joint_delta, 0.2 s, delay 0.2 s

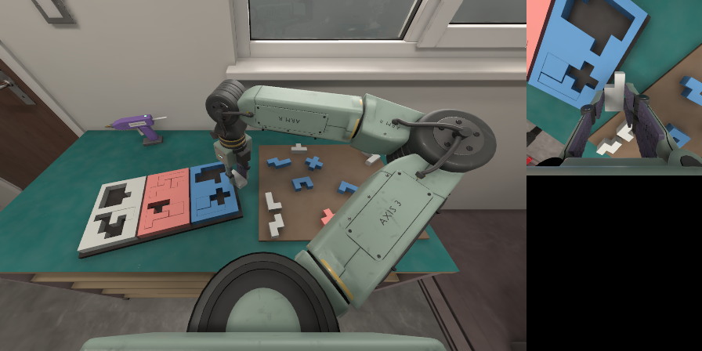R joints 57 108 -76 128 -69 86 27, 584 81 94, 5 4 -100, 73 -68 1, 31. Torso joints 592. Base. Head 0 50. Camera 233 0 517, 64 0 -77, 0 -100 0

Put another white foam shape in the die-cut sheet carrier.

R307506501509485500807499 B500500500 E501500
